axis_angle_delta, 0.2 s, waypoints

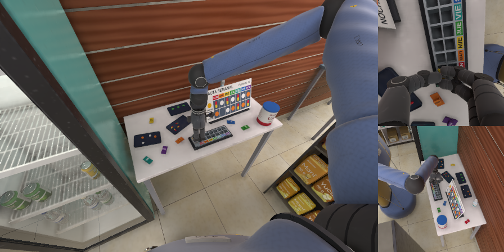R 641 -174 28, 0 0 -100, -100 2 0, 0, tips 0 -10 158, 15 8 160, -15 6 159. Base. Camera 134 -22 687, 66 -14 -74, -21 -98 0

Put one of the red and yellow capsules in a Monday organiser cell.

position: -0.3 -0.2 -0.6; rotation: 0.98 0.06 -0.18 0.1; thumb: 0.0 0.2 -0.1; index: 0.0 -0.1 0.0; middle: 0.0 0.0 0.0
base: 0.0 0.0 0.0
